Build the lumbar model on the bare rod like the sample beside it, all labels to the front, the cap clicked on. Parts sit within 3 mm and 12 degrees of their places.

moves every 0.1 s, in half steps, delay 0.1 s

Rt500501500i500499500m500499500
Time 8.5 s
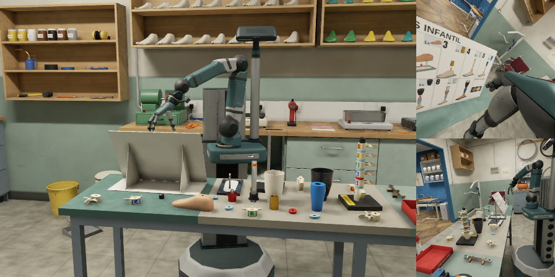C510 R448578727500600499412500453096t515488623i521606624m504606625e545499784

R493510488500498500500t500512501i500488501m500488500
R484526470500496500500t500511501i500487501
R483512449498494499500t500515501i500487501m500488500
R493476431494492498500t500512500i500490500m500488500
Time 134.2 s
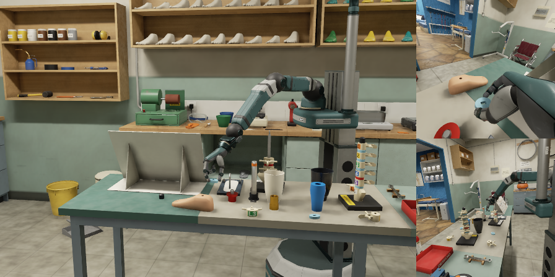C510 R510614645509588453402499480015t516528624i515573625m507544566e585519729

R520382504t500503500i500497500m500500502
R520380504501498498500
R520382504
R526384503502498499500t501503499
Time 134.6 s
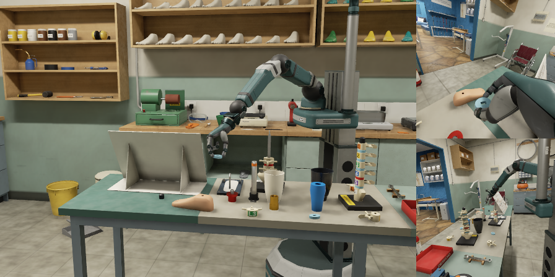C510 R515588646510588453402499479015t516528625i515573625m507544569e591497733

R538390507502496499500
R563406512500494500500i501497500m500500501
R587430517500492500500
R604460521500490500500
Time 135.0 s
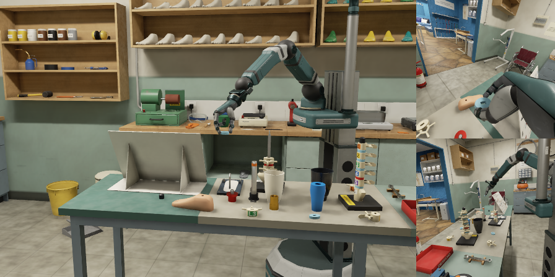C510 R523564648511588454403500476015t517528624i515573625m507544569e599480739

R614486522500488500500
R616498523502488499500
R619500521502486499500
R621502522501486498500
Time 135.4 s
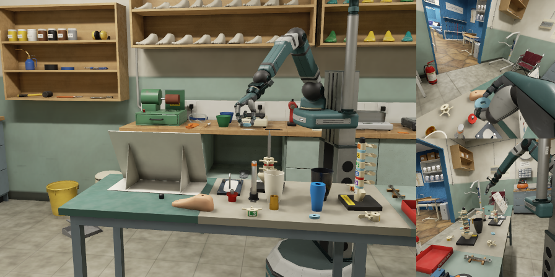C510 R550559654515588455406499467015t517528624i515573626m507544570e615464748

R621502522501484498500
R619502521500484500500
R621502522500482500500
R621502522501482498500
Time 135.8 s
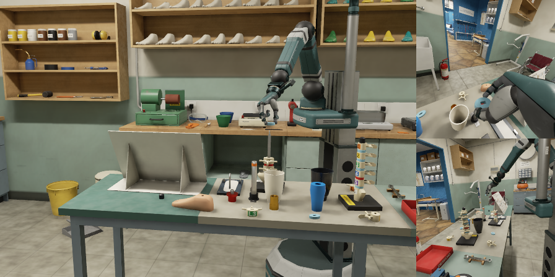C510 R572559659519588456409499458015t517528624i515573626m507544570e624458754

R621502520501480498500
R621502520502480499500
R615500520501480498500
R601500517501482498500
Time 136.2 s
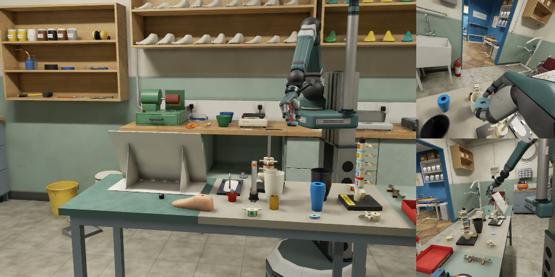C510 R600559665526588461417500444015t517528624i515573626m507544570e635453763

R580502512500484500500
R548502506500490500500
hold
hold
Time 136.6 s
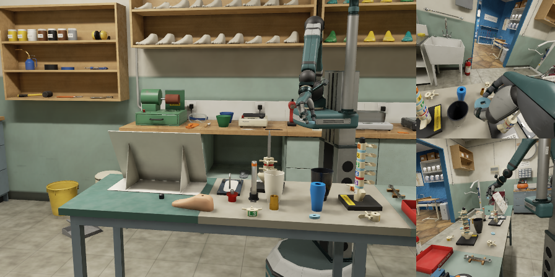C510 R613559668529588463422499437015t517528624i515573626m507544570e638451766

hold
hold
hold
B504500496
B516500486
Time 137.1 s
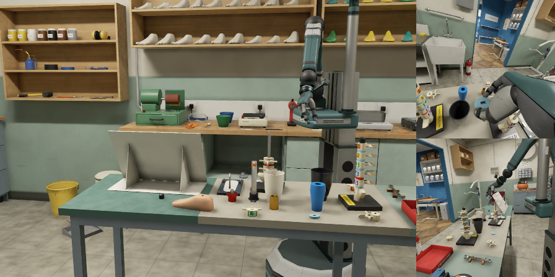C510 R614559667530588463423500437015t517528624i515573626m507544570e638451766

B532499473
B545499463
R492502500501500498500 B550498458
B549498458
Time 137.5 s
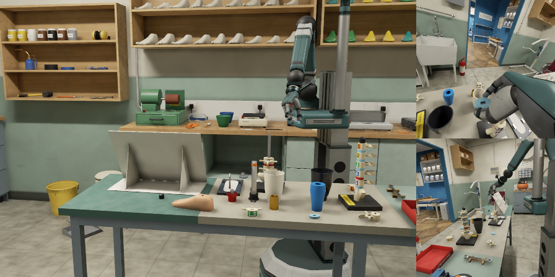C510 R593559670527588461418500443015t517528624i515573626m507544570e625451767

B540499466
B526500479
B511500491
R508498500
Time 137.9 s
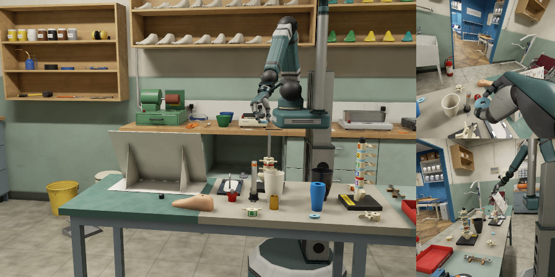C510 R563559677523588459413500452015t517528624i515573626m507544570e605452770

hold
hold
R496500501
hold
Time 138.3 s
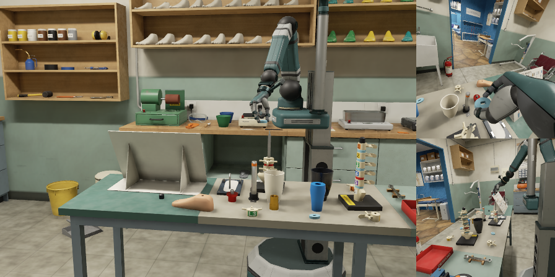C510 R563559677523588458412500452015t517528624i515573626m507544570e605451770

hold
R503520503
R507538506
R505528504
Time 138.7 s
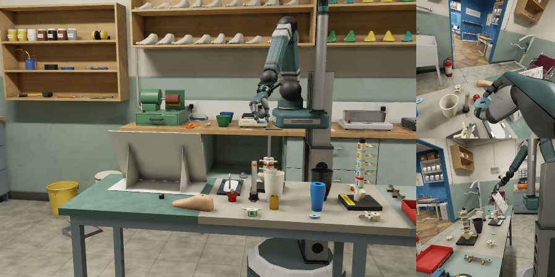C510 R563561678523588458412500452015t517528624i515573626m507544570e604452769

hold
hold
hold
R500500500
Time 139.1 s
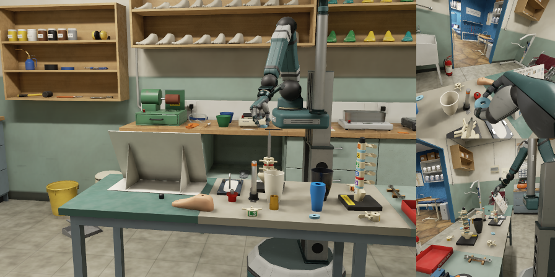C510 R564564678523588458412500452015t517528624i515573626m507544570e603453767

hold
hold
R520502504499496502500
R536504504497492503500
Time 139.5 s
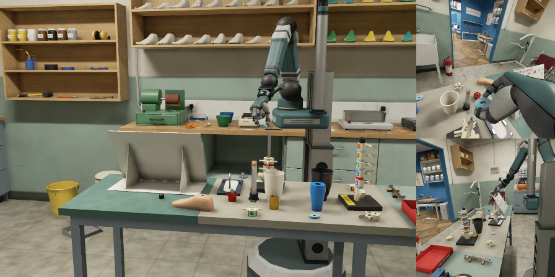C510 R566565678523588459413500450015t517528624i515573626m507544570e603452767

R538508505497492503500
R530514504498494501500
R516520502
R506520500500498500500
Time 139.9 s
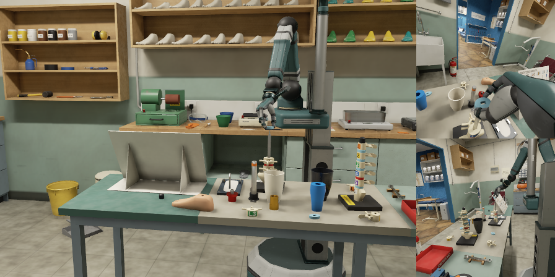C510 R571567679524588458415497447015t517528624i515573626m507544570e604453766

R502518499505494504500
R501516498510488507500
R501520498509490507500
R501526498505494504500
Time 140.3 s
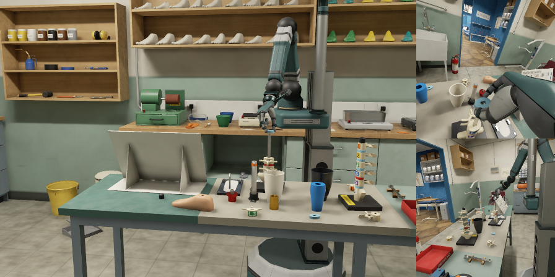C510 R572572679523590464419497441015t517528624i515573626m507544570e603454763

R500536500
R500548500498502499500
R499570502
R499584502498502499500
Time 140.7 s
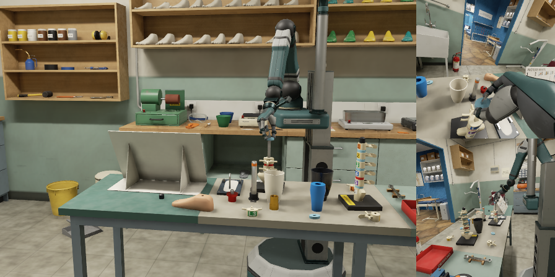C510 R572580679523591464419497441015t517528624i515573626m507544570e600457757

R498580499
R500566500
R499546502
R499528502
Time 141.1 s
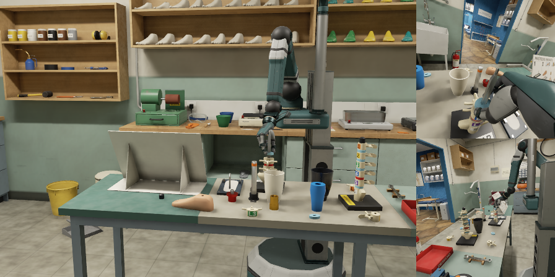C510 R572597679523590464419497442015t517528624i515572626m507544570e593466742

R499512502
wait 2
Rt499501500i500499500
Rt500499500i500499500
Rt500498500i500502500
Rt500496500i500504500
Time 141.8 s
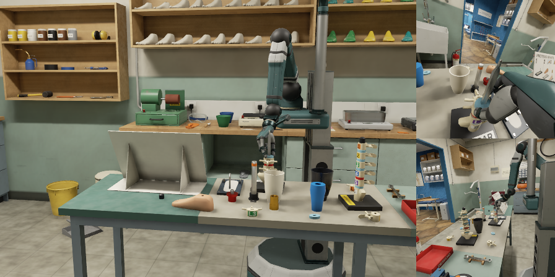C510 R572599679523590464419497442016t517527624i515573626m507544570e591469739

Rt500489500i500509500m500500501
Rt499490500i500506500m500500503
Rt499492500i500502500
Rt499496500m500500503
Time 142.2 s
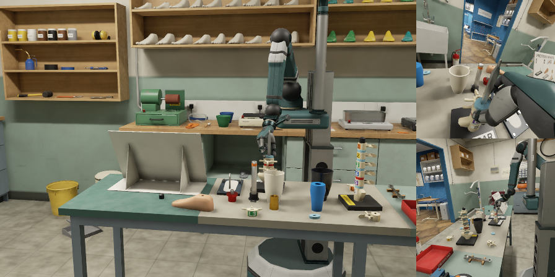C510 R572599679523590464419497442029t516518624i515580626m507544572e591469739

hold
hold
R500496500
R500492500
R493482509500504500500
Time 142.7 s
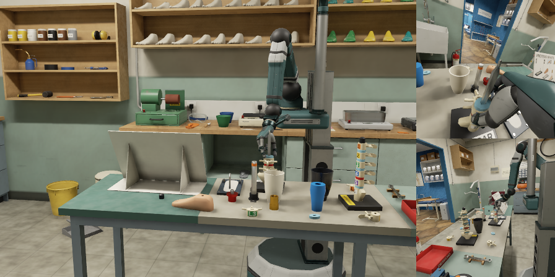C510 R572599679523590464419497442031t516515624i515579626m507544574e592468740

R483470524500508500500
R462462537507510498500
R437460540518512497500
R421464523530506496500
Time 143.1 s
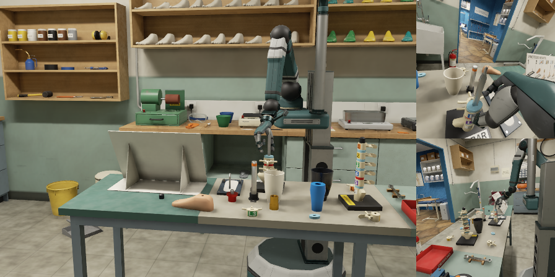C510 R568593684522591464416499446031t516515624i515579626m507544574e592464746

R416468497541494493500
R431474472546478492500
R459484453543464494500
R481492443538456496500
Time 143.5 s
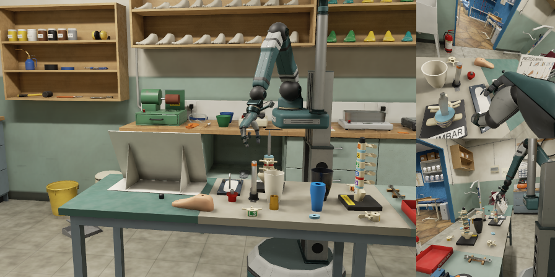C510 R552586684526596491419517444031t516515624i515579626m507544574e590461752

R496496441531450501500
R505498447524450503500
R508500459518456503500
R508500473512470501500
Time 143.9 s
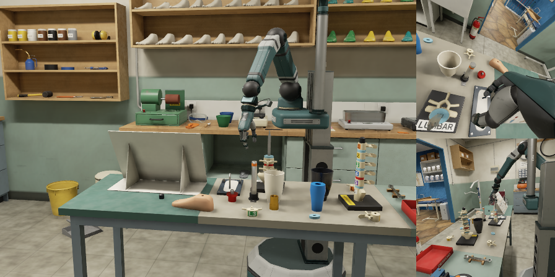C510 R550585673524594524443534425031t516515624i515579626m507544574e586469742

R506500487504486501500
R503500497
R502500501500500500500
hold
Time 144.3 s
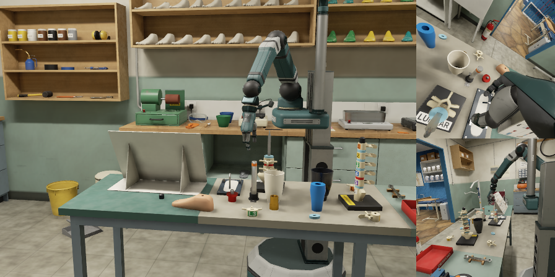C510 R550585670519593532453537420031t516515624i515579626m507544574e586472739

hold
B503500504
R499500502 B512500513
B524501526
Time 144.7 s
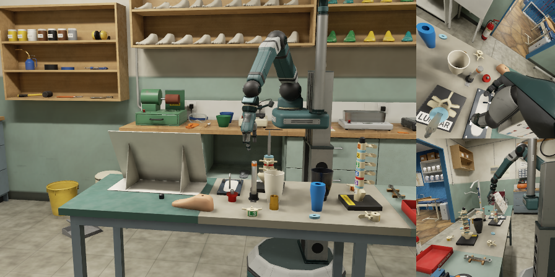C510 R551585669518593533454537419031t516515624i515579626m507544574e585472738

R496502499 B537501538
B547502548
R500500500 B555503557
B560503563
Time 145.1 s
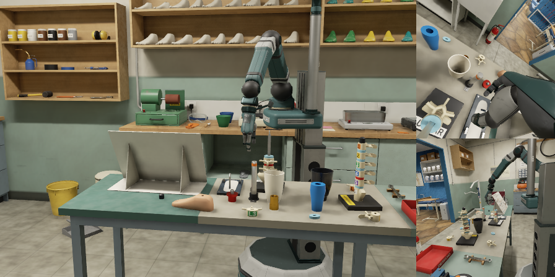C510 R549585662515593534463537415031t516515624i515579626m507544574e577472734

B562504565
B562504566
R502500499 B559503561
B553503554
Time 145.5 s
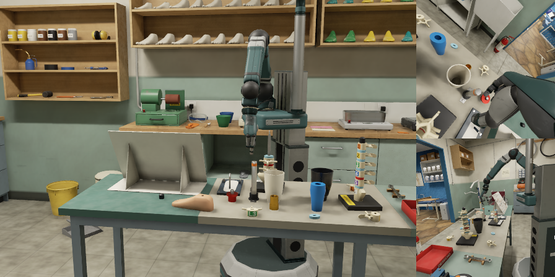C510 R549585646507593537483538409031t516515624i515579626m507544574e558472722

B545502548
B534502536
R499500502 B522501523
B509501509
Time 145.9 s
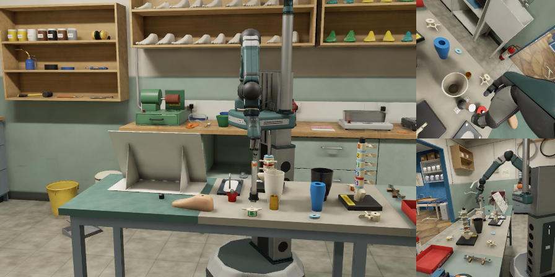C510 R550585637503593538494538408031t516515624i515579626m507544574e552472715

R499498502
hold
hold
hold
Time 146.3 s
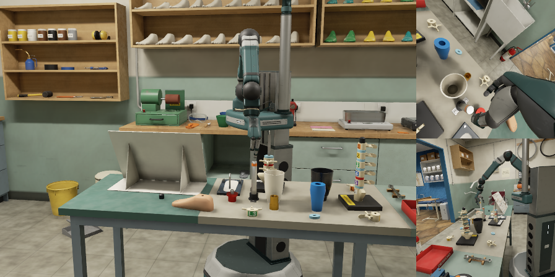C510 R550585637502593537495538407031t516515624i515579626m507544574e550472714

hold
hold
R487502480500502500500t500493500i500506500 B500500500
R472510459500504500500
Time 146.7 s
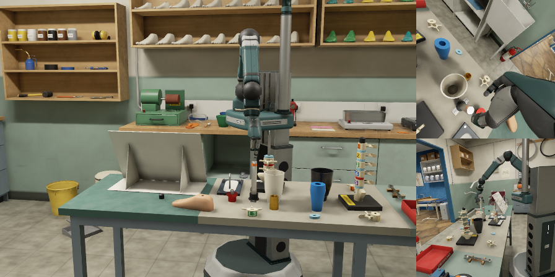C510 R550585636502593537495538407031t516515624i515579626m507544574e550473713

R464532444500506500500
R463558441500506500500
R473584457498506499500
R484602477
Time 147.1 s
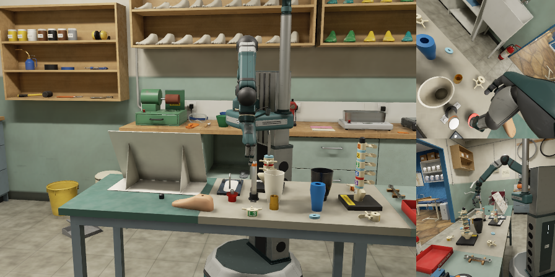C510 R544592626503592538492538408040t515509624i515585626m507544574e547482705

R493608490
R495604495
R497584497
R498560499
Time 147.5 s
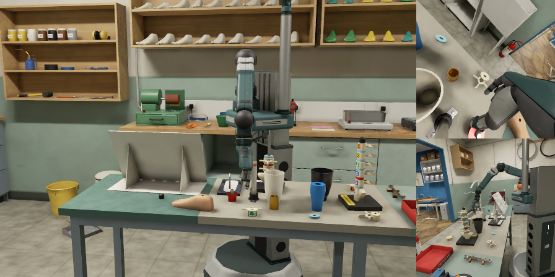C510 R541617622504593538490538408040t515509624i515585626m507544574e545500694

R500530500
hold
R499500502500500500500
R499500502
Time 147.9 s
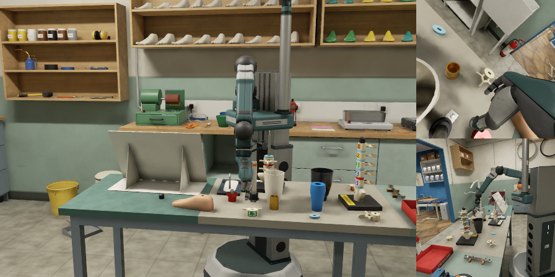C510 R541622622504593537490537408040t515509624i515585626m507544574e545502693

hold
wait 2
R499512483
R497524468
R503536476
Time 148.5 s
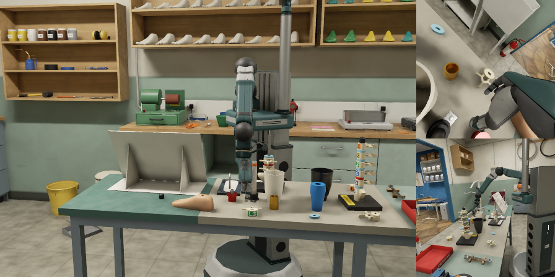C510 R541624619504593537490537408040t515509624i515585626m507544574e545504693

R512538493500498500500
R532524499498494499500
R549508497498490499500
R554500486500490500500
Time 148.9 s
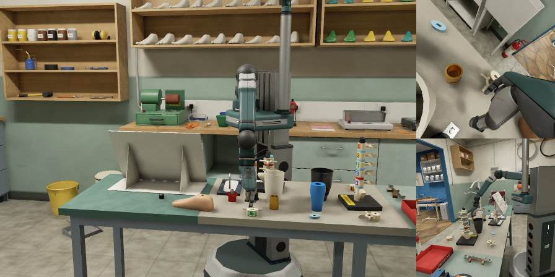C510 R545631617503593537493537408040t515509624i515585626m507544574e546512690

R549498474500492500500
R541500464500492500500
R534500456500494500500
R521500450
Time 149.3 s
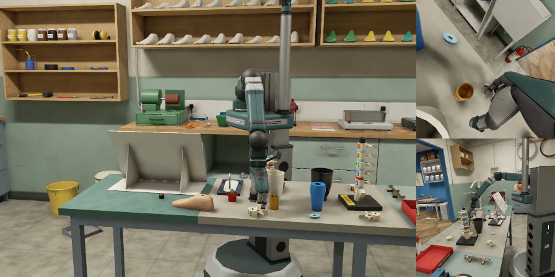C510 R556630609500593538499538407040t515509624i515585626m507544574e553519688

R510500449
R501500459
R498500472
R496500484
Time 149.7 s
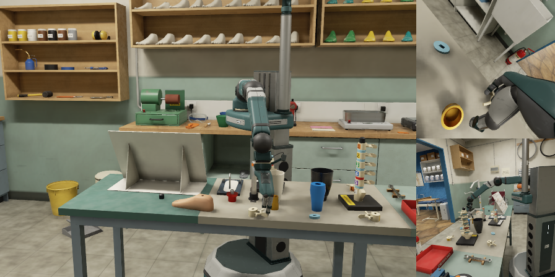C510 R557630601500593538500538407040t515509624i515585626m507544574e553529687

R498498491
R502492499
R502484507
R496466507495510496500
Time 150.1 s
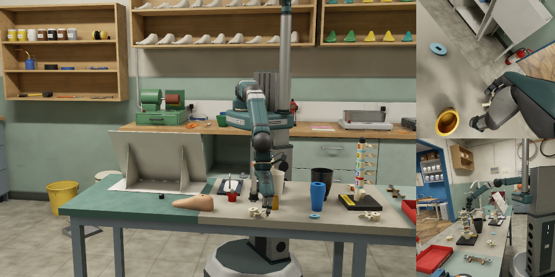C510 R557630600500593538500538407040t515509624i515585626m507544574e553533687

R486454504491524493500
R474464505484540489500
R462486508477550485500
R454502510469550485500
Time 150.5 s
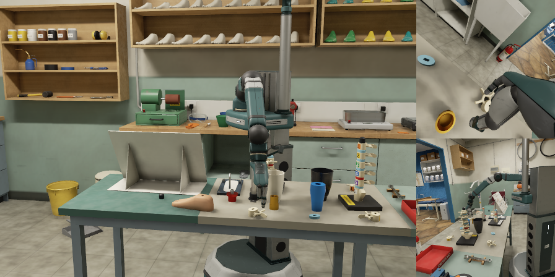C510 R554622600513595527481529406040t515509624i515585626m507544574e551519688

R449510510465546484500
R453516512465538486500
R457516511467528491500
R474510505479514494500
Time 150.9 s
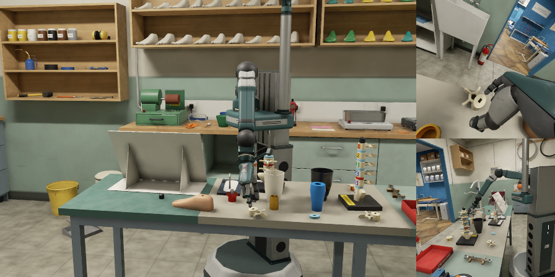C510 R544625601528596496454510412040t515509624i515585626m507544574e546509691

hold
hold
R499500502500500500500
R498500501
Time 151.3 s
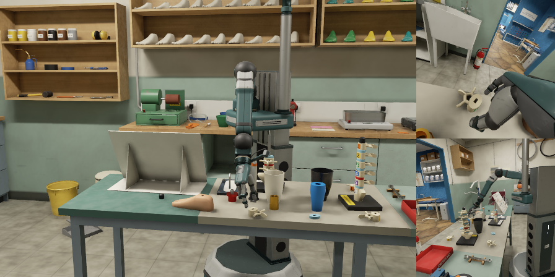C510 R542626601529595489450505414040t515509624i515585626m507544574e544508691

hold
R500500500
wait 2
R509504484508494502500t500504500
R515510469513490504500t500510500i500494500m500500499
